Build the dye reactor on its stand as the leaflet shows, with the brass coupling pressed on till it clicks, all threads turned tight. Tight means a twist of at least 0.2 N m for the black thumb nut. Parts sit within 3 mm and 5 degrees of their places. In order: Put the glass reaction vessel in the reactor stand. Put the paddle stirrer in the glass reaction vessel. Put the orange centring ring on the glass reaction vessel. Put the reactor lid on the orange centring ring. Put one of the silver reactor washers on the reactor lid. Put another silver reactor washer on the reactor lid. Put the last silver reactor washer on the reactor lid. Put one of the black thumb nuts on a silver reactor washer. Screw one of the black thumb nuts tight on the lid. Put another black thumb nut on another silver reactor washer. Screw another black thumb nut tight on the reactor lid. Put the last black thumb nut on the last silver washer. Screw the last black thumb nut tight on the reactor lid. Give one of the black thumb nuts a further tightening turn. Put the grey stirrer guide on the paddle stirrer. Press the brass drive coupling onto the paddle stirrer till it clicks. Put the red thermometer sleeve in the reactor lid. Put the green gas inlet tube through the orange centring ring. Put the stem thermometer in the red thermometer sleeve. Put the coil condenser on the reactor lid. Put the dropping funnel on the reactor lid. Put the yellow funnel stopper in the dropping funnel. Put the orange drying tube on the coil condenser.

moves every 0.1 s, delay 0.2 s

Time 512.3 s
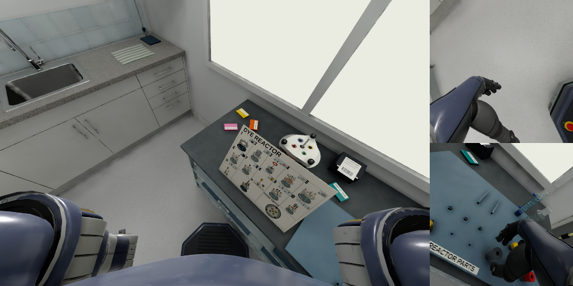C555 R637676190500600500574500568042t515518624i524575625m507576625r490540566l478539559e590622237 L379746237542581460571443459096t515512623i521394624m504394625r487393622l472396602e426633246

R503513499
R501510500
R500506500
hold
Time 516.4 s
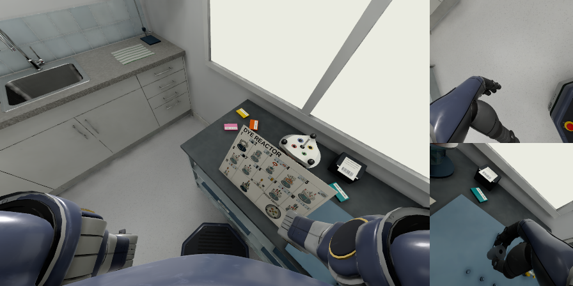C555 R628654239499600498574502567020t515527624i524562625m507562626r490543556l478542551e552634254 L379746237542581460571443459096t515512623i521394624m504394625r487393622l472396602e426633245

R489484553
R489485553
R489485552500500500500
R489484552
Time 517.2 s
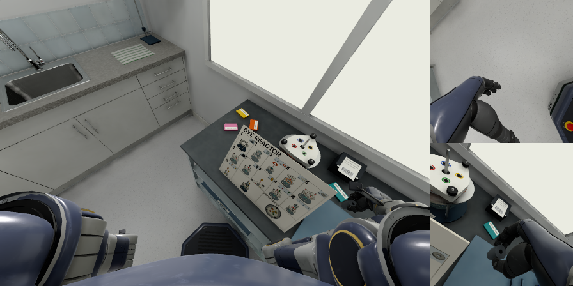C555 R617639288499600498574502568020t515527624i524562625m507562626r490543556l478542551e545635244 L379746237542581460571443459096t515512623i521394624m504394625r487393622l472396602e426633246

R489483551e504493544
R489483551e500490545
R489483551e498487544
R489483551e497485540
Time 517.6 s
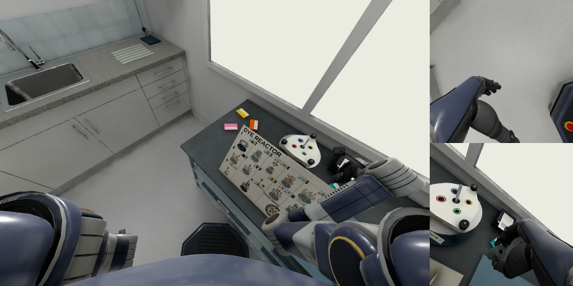C555 R613632311498600498574503568020t515527624i524562625m507562626r490543556l478542551e547632263 L379746237542581460571443459096t515512623i521394624m504394625r487393622l472396602e426633245

R489483550500500500500
R489484550
R489484550
R490486547
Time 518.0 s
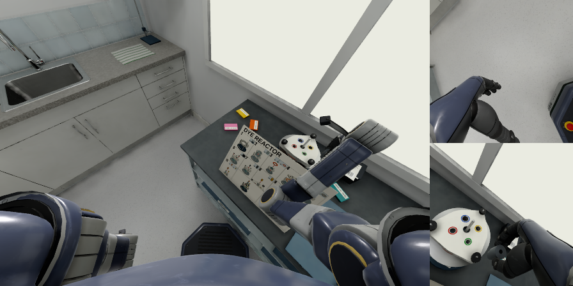C555 R608625331498600497574503567020t515527624i524562625m507562626r490543556l478542551e546625279 L379746237542581460571443459096t515512623i521394624m504394625r487393622l472396602e426633245

R491491540
R495502525
R498510510
R500509501
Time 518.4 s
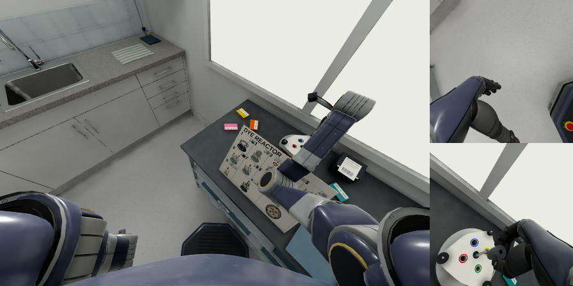C556 R605622348498600497574503567020t515527624i524562625m507562626r490543556l478542551e546619288 L379746236542581460571443459096t515512623i521394624m504394625r487393622l472396602e427633245

Rt502517495i498492497
hold
hold
hold
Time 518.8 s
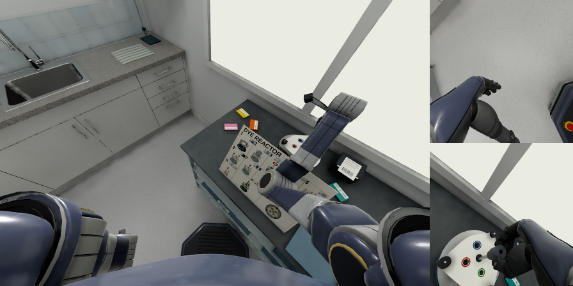C555 R605625349498600498574503567020t515527624i524562625m507562626r490543556l478542551e545620287 L379746237542581460571443459096t515512623i521394624m504394625r487393622l472396602e426633245

hold
R501499498
hold
hold
hold
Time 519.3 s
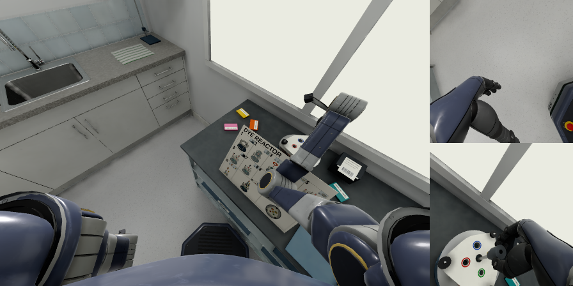C555 R605625349498600498574503567020t515527624i524562625m507562626r490543556l478542551e545620287 L379746236542581460571443459096t515512623i521394624m504394625r487393622l472396602e426633245

R500502498499500500500
R500505498
R500506499
R500506499
R500504499
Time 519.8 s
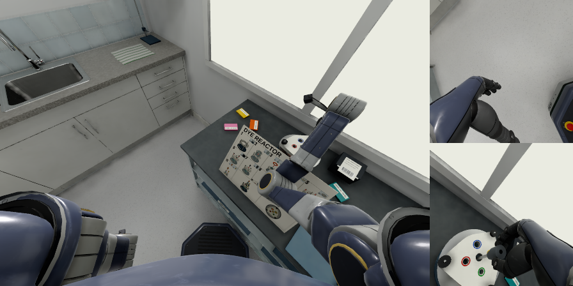C555 R605626348498600497574503567020t515527624i524562625m507562626r490543556l478542551e545620286 L379746236542581460571443459096t515512623i521394624m504394625r487393622l472396602e427633245

hold
hold
R501509499
R501519500
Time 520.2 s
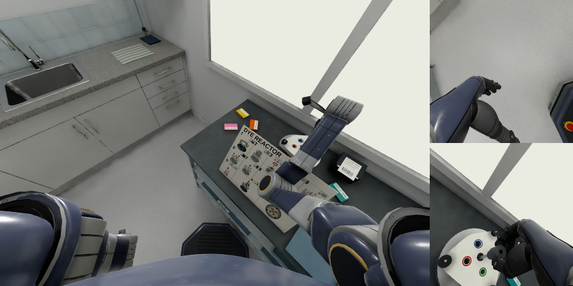C555 R605628348498600497574503567020t515527624i524562625m507562626r490543556l478542551e545621285 L379746236542581460571443459096t515512623i521394624m504394625r487393622l472396602e426633245

R500525500
R500526500
R501524499
R501520499
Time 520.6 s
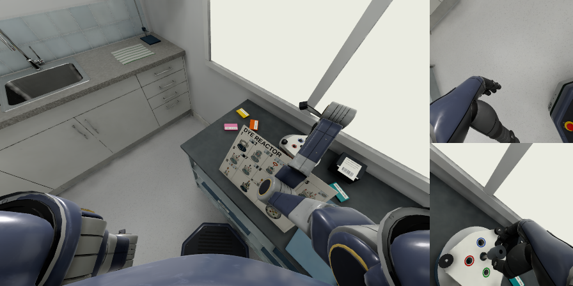C555 R605636349498600496574504567020t515527624i524562625m507562626r490543556l478542551e545624280 L379746236542581460571443459096t515512623i521394624m504394625r487393622l472396602e426633245

R501515499
R500511499
R500510499
R500511498
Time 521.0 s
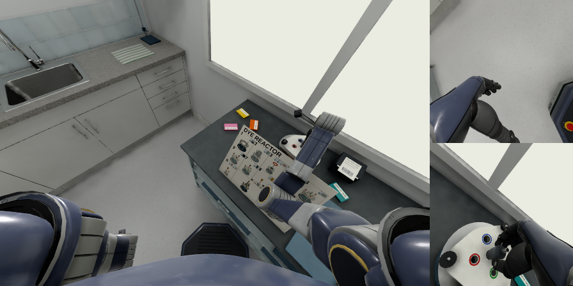C555 R605645349498600497574503567020t515527624i524562625m507562625r490543556l478542551e544626277 L379746237542581460571443459096t515512623i521394624m504394625r487393622l472396602e426633245

R500508498
hold
hold
Rt501513497i499494499m499494498
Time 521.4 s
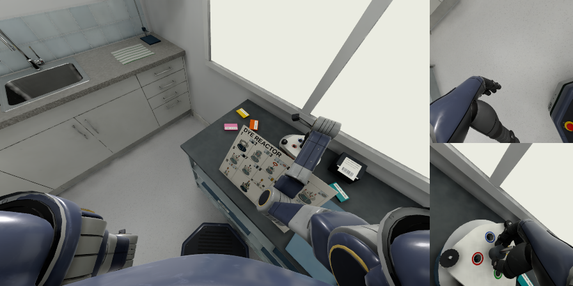C555 R605648349499600497574503567020t515527624i524562625m507562625r490543556l478542551e544627275 L379746236542581460571443459096t515512623i521394624m504394625r487393622l472396602e426633245

Rt500504499i500498499m500498499
Rt500499500i500501500m500501500
R501500499t500498500i500502500m500502500
Rt500497500i500503500m500503500
Rt500496500i500504500m500504500
Rt500493500i500508500m500509500r500498504l500498503
Rt500496500r500499503l500499503
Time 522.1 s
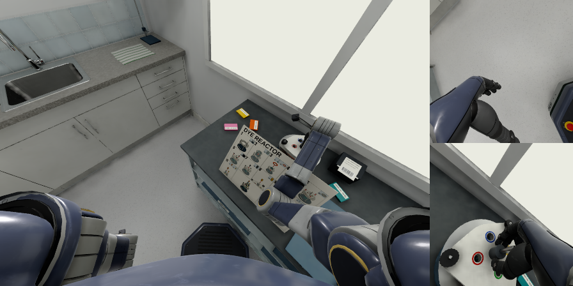C555 R605648349498600497574503567027t515524624i524566625m507566626r490543556l478542551e544627275 L379746237542581460571443459096t515512623i521394624m504394625r487393622l472396602e427633245

R500499499r500498507l501498506
Rm500501500r500500504l501499503
Rt500501500r500500504l501498504
Rr500500502l501499503
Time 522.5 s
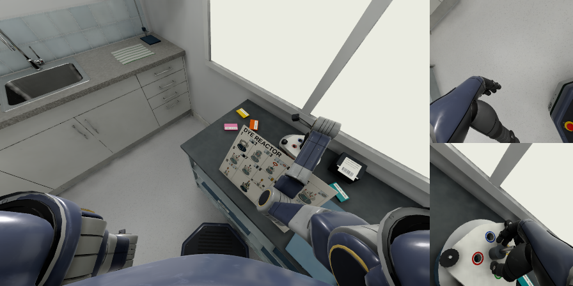C555 R605648349498600497574503567038t515520624i524573625m506573626r490541562l478540556e544627275 L379746237542581460571443459096t515512623i521394624m504394625r487393622l472396602e427633245

R500498499r500500502
R500489499r500500502
R500477499r500499501l500500501
R501463499r500499501
R501454499r500499501
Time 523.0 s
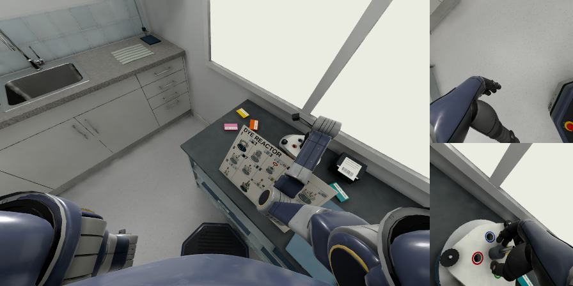C555 R605645349498600497574503568037t515521624i524573625m506573626r490541565l479539559e544626277 L379746237542581460571443459096t515512623i521394624m504394625r487393622l472396602e426633245

R501447499e501480530
R500445499
R500444498500500500500
R501445495500501500500
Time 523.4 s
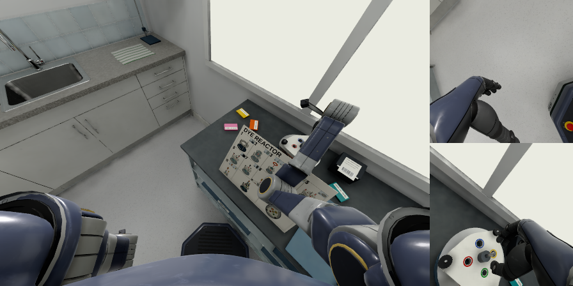C555 R605624349499600497574503567037t515521624i524573625m506573626r490540566l479539559e545618289 L379746237542581460571443459096t515512623i521394624m504394625r487393622l472396602e426633245

R501448486500504500500
R501454475500507500500
R502472460500511500500e497489509
R503492450500515500500e483498501
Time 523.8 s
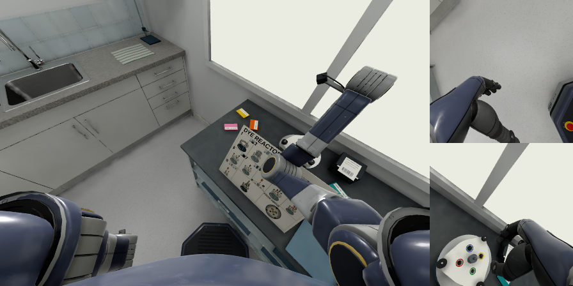C556 R605599343499600497578502563037t515521624i524573625m506573626r490540566l479539560e549608299 L379746236542581460571443459096t515512623i521394624m504394625r487393622l472396602e426633245

R502509447500516500500e475506493
R502520447499515500500e480516484
R502526448499515500500
R503527449499515500500
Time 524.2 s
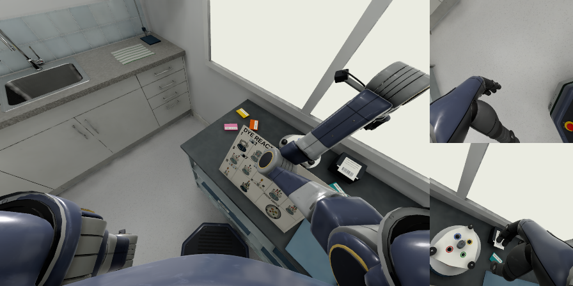C555 R605599324498600499588502547037t515521624i524573625m506573626r490540566l479539560e541610297 L379746236542581460571443459096t515512623i521394624m504394625r487393622l472396602e426633245

R504527450499515500500
R503527450500515500500
R502527450500515500500
R502527450499515500500
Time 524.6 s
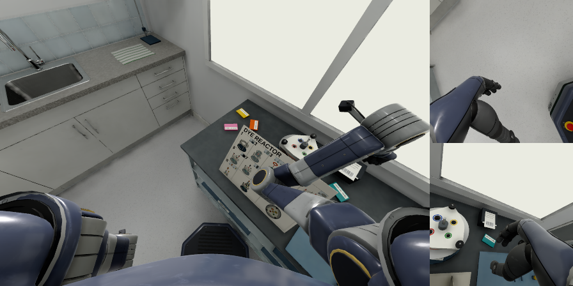C555 R606613300498600499597502523037t515521624i524573625m506573626r490540566l479539560e539622282 L379746237542581460571443459096t515512623i521394624m504394625r487393622l472396602e426633245

R502526451499514500500
R502525453500514500500
R502521460500512500500
R503516467500509499500
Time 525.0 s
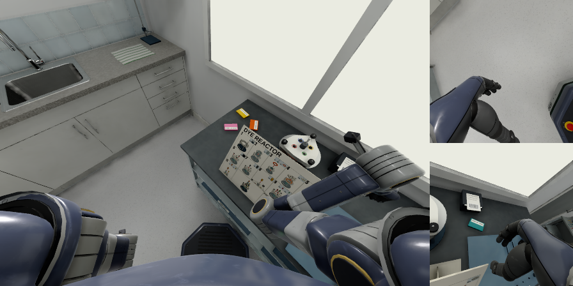C555 R607623281498600499600502503037t515521624i524573625m506573626r490540566l479539560e540633256 L379746237542581460571443459096t515512623i521394624m504394625r487393622l472396602e427633245

R503514471500508499500e528497421
R502516468500510500500e516487427
R501521460500512501500e500475424
R501525453500514500500
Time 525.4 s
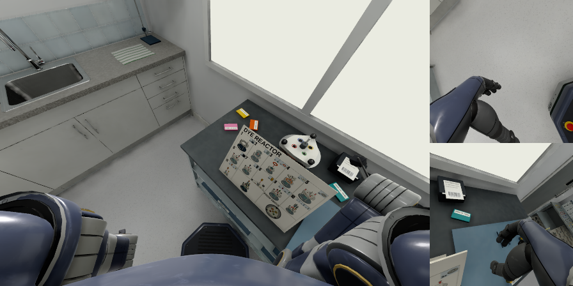C555 R607631266500600500599500487037t515521624i524573625m506573626r490540566l479539560e549632221 L378746237542581460571443459096t515512623i521394624m504394625r487393622l472396602e427633246

R501527450500515500500
R501527450500515500500
R501526451500515500500
R501528452500514500500e465471481
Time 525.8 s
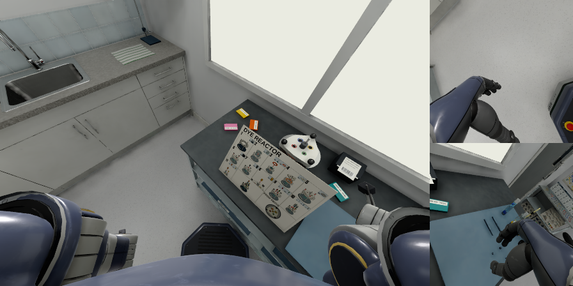C555 R608641248499600500595501468037t515521624i524573625m506573626r490540566l479539560e538617194 L379746237542581460571443459096t515512623i521394624m504394625r487393622l472396602e426633246

R502531455500514500500e474473483
R502536459500513500500e489473480
R502542465500510500500e499478482
R502545473499508499500e501490492
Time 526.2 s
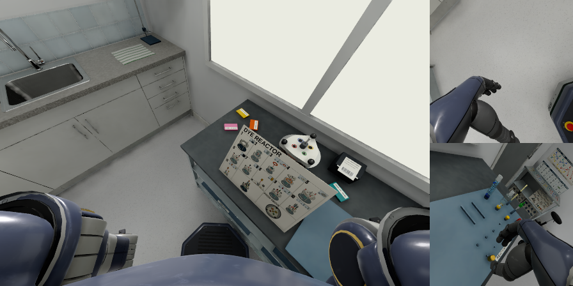C555 R608654227499600500586501448037t515521624i524573625m506573626r490540566l479539560e528604186 L379746237542581460571443459096t515512623i521394624m504394625r487393622l472396602e427633246

R502545483499505499500e500502502
R501540492500503500500e500509507
R500529497
R500518499
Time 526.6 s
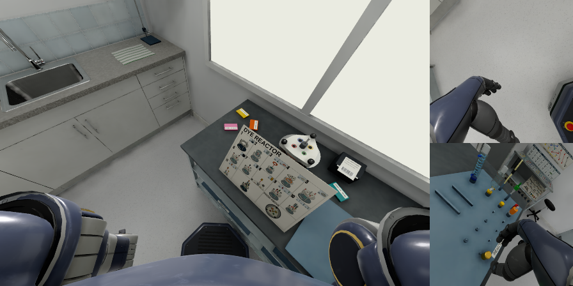C555 R608676217500600500580500439037t515521624i524573625m506573626r490540566l479539560e528604185 L379746237542581460571443459096t515512623i521394624m504394625r487393622l472396602e426633246

R501508500
R501502500
hold
hold
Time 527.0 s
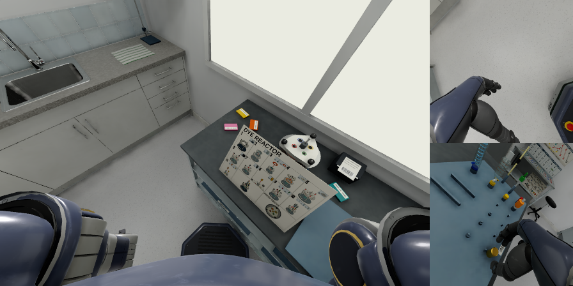C555 R608681216500600500579500439037t515521624i524573625m506573626r490540566l479539560e528605186 L379746237542581460571443459096t515512623i521394624m504394625r487393622l472396602e427633246

hold
hold
R501500501
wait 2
R502506499t500502500i500498500m500497499
R503512498t500505500i499497500
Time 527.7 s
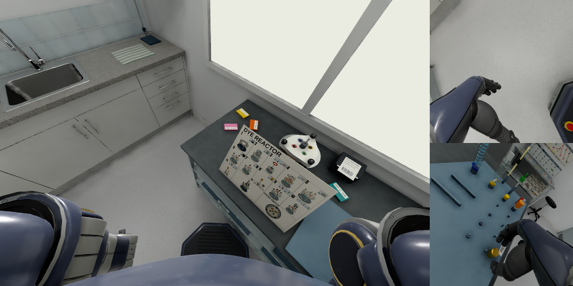C555 R609681216500600500579500439037t515521624i524573625m506573626r490540566l479539560e528605186 L379746237542581460571443459096t515512623i521394624m504394625r487393622l472396602e427633246

R502513498t501518496i499491498m500491497r500500498l500501498
R501511499t500506499i499497499m500497499r500500499l500501500
R501507501t500496501i500502501m500502501r500500501
Rm500504502r500500501l500500501
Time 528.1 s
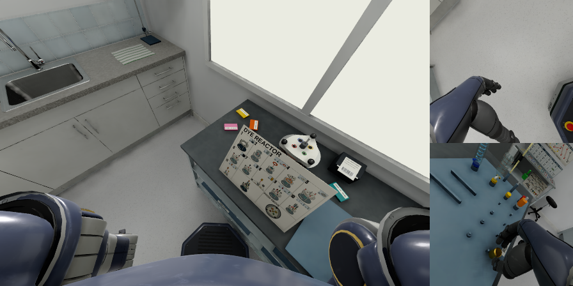C555 R609686216500600500579500439018t516533622i523566624m506566623r490540565l479539558e529607188 L379746237542581460571443459096t515512623i521394624m504394625r487393622l472396602e427633246

R500500500t500493501
hold
Rt500499500
Ri500500499
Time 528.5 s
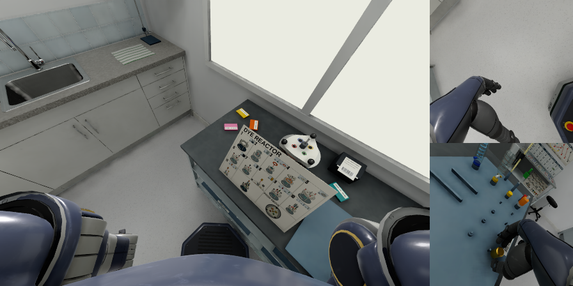C555 R609686216500600500579500439033t515523624i523571626m506570625r490540566l478539559e529607188 L379746237542581460571443459096t515512623i521394624m504394625r487393622l472396602e427633246

Rt500505500i500493499m500495500
Ri500494500
Rt500505500m500495500
Rt500504500i500495500m500495500
Rt500504500i500494500m500495500
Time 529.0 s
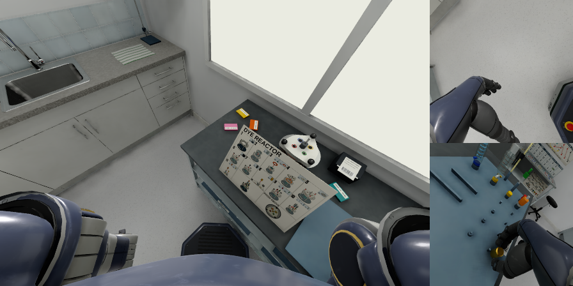C555 R609686216500600500579500439023t515527624i523565626m506565625r490540566l478539559e529607188 L379746237542581460571443459096t515512623i521394624m504394625r487393622l472396602e427633246

Rt500504500i500494500m500495500
Rt500504500i500494500m500494500
Rt500502499i500498499m500498499
Rt500509497i499496498m500496497r500500498l501500499
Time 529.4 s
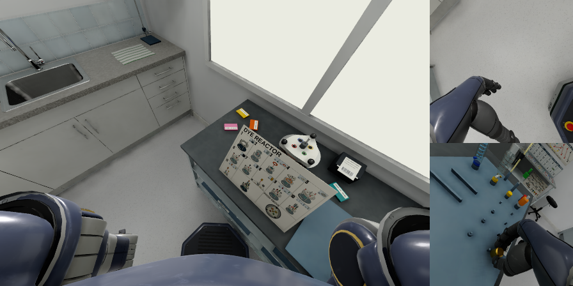C555 R609686216500600500579500439015t515530625i524560626m507561626r490540566l478539559e529607188 L379746237542581460571443459096t515512623i521394624m504394625r487393622l472396602e427633246

Rt501516495i499494497m499494496r500500497l501500497
R501496500t501517494i499492497m499493496r500500497
R501488500t502516495m499492497r500500497
R500483500r500500497l500500498e500492494
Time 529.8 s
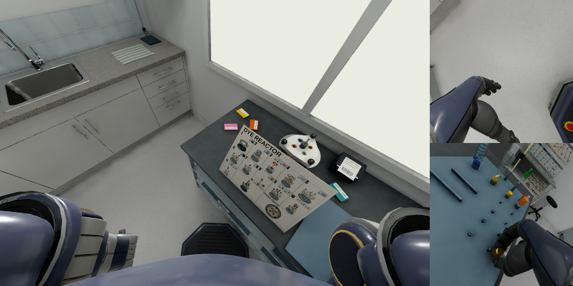C555 R609686216500600500579500439012t515532624i524558625m506560625r490540563l479540557e528607188 L379746237542581460571443459096t515512623i521394624m504394625r487393622l472396602e427633246

R500483500r500500497l500500498e500492494
R501488500r500500497l500500498e500496496
R501495500r500501497l500501498
hold
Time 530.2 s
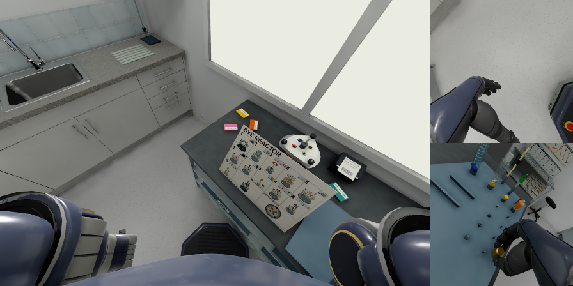C555 R609679216500600500579500439011t515533624i524558625m506560625r490540560l479540555e528605186 L379746237542581460571443459096t515512623i521394624m504394625r487393622l472396602e426633246

Rr500501498l500501498
R500500500
R500494500500499500500
R500485501500498500500i498492497r499501499l500501499
R500473503500496500500
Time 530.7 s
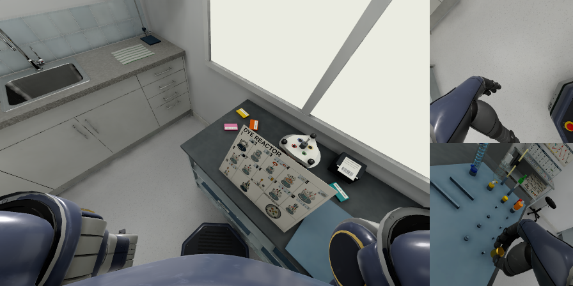C555 R609678216500600500579500439011t515533624i524558625m506560625r491541557l478541552e528604185 L379746237542581460571443459096t515512623i521394624m504394625r487393622l472396602e427633246

R500462507500494500500e500485489
R500456513500493500500r500502499l500500499e500490493
R500455522500492500500e499502502
R499458530500492500500
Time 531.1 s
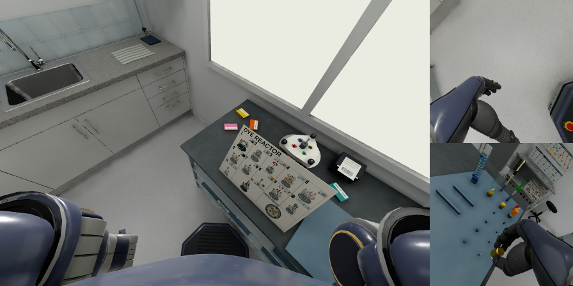C555 R609665218500600500584500445011t515533624i524558625m506560625r490542556l478542551e528599182 L379746237542581460571443459096t515512623i521394624m504394625r487393622l472396602e427633246

R499463537500492500500
R499468542500493500500
R500471545500493500500
R500473546500493500500
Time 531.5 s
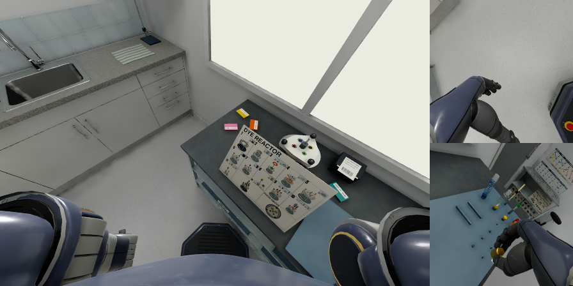C555 R609647232500600500590500455011t515533624i524558625m506560625r490543556l478542551e535607186 L379746237542581460571443459096t515512623i521394624m504394625r487393622l472396602e427633246

R499474546500493500500e544539542
R498477541500494500500e537535547
R498483532500495500500e523528546
R499486525500496500500e509523547
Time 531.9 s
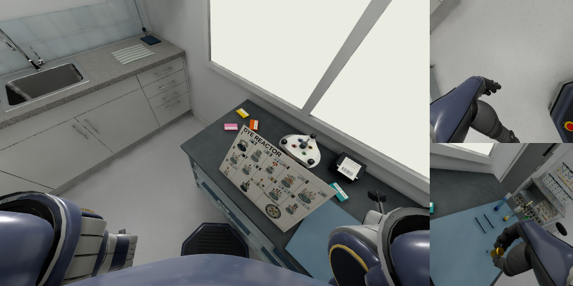C555 R608634254501600500594499466011t515533624i524558625m506560625r490543556l478542551e552623203 L379746237542581460571443459096t515512623i521394624m504394625r487393622l472396602e426633246

R499487523500496500500e492524559
R500487522500497499500e476522573
R499489519500497499500
R498491518500497500500e458502577
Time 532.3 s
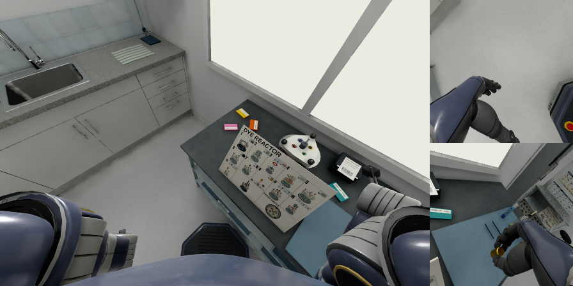C555 R608629263501600501596499471011t515533624i524558625m506560625r490543556l478542551e550634229 L379746237542581460571443459096t515512623i521394624m504394625r487393622l472396602e426633246

R499490517500497500500e465494570
R499489517500497500500e482491551
R500486523500496500500e489488545
R500480534500495500500e484477559
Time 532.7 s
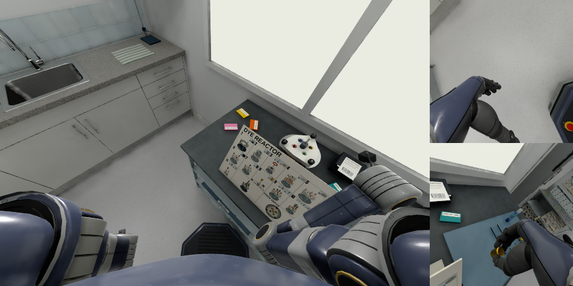C555 R607624271501600500597500475011t515533624i524558625m506560625r490543556l478542551e537632257 L379746237542581460571443459096t515512623i521394624m504394625r487393622l472396602e427633245

R500475543500494499500e478466566
R498473546500493499500e483466555
R497472546500493499500e487466543
R499473544500493500500e488465537
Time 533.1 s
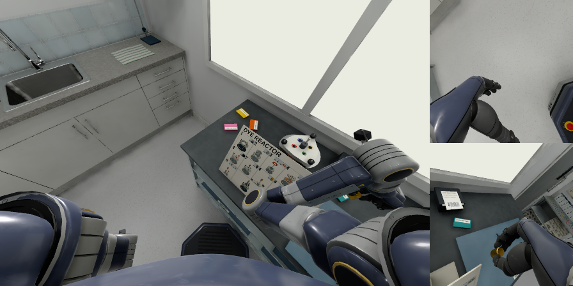C555 R607615287501600500599499483011t515533624i524558625m506560625r490543556l478542551e530620283 L379746237542581460571443459096t515512623i521394624m504394625r487393622l472396602e427633246

R499473544501492500500e492468530
R499473544501493500500e498472525
R499474545501493500500e501474522
R499474546501493500500e502475520
